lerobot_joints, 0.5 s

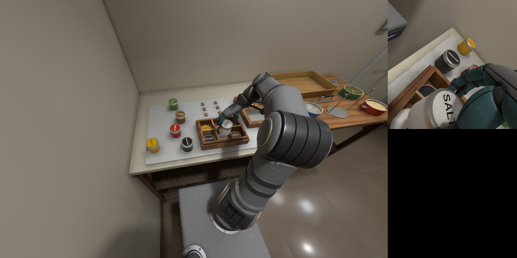R joints 51 9 24 102 29 89 -122, 374 -74 135, 0 0 -100, 0 100 0, 50, tips 12 7 105, 21 70 106, 6 71 105. Torso joints 461. Base. Camera 14 145 587, 62 -11 -78, -18 -98 0
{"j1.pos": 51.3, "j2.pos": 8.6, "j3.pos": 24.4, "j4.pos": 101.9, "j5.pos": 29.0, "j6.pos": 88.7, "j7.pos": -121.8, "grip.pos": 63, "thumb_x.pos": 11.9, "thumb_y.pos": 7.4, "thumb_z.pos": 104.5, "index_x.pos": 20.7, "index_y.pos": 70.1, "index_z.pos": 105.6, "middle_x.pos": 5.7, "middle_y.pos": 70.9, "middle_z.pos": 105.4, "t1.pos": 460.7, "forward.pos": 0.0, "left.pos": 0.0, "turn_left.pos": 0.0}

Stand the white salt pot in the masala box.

{"j1.pos": 50.7, "j2.pos": 12.1, "j3.pos": 23.9, "j4.pos": 107.7, "j5.pos": 28.1, "j6.pos": 80.6, "j7.pos": -125.8, "grip.pos": 44, "thumb_x.pos": 12.8, "thumb_y.pos": 25.2, "thumb_z.pos": 102.5, "index_x.pos": 19.9, "index_y.pos": 62.0, "index_z.pos": 105.2, "middle_x.pos": 5.5, "middle_y.pos": 61.6, "middle_z.pos": 103.3, "t1.pos": 460.7, "forward.pos": 0.1, "left.pos": 0.2, "turn_left.pos": 0.0}
